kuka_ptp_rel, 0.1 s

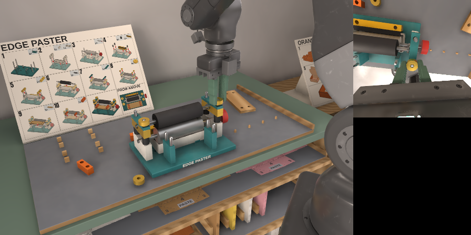R joints 24 30 102 0 48 -3, 408 -225 962, 0 0 -100, -35 -94 0, 24. Torso joints 486. Base. Camera 122 483 1319, 44 -76 -48, -87 -49 -4

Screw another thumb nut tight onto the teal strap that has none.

PTP_REL {A1 0.00, A2 0.01, A3 0.00, A4 -0.03, A5 -0.01, A6 12.35}
GRIP(18.3)
